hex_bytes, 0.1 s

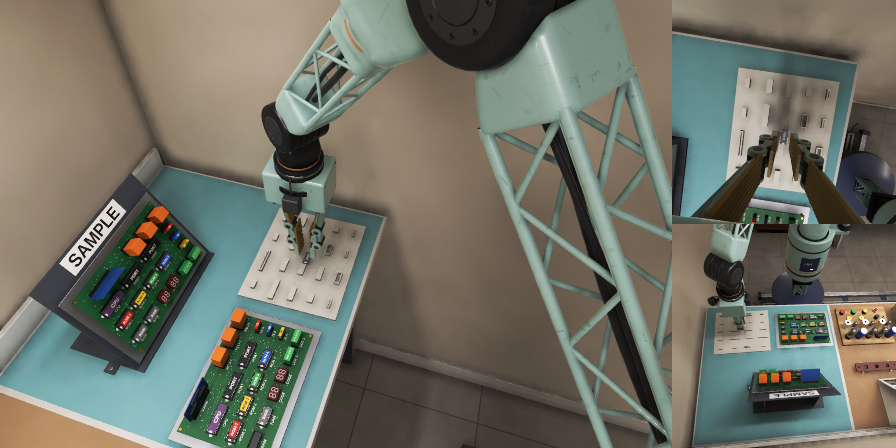R -71 843 636, 0 100 0, 96 0 -28, 22. Camera 907, -1 77 64, 100 1 0

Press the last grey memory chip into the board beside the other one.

80280084C800800800DFE
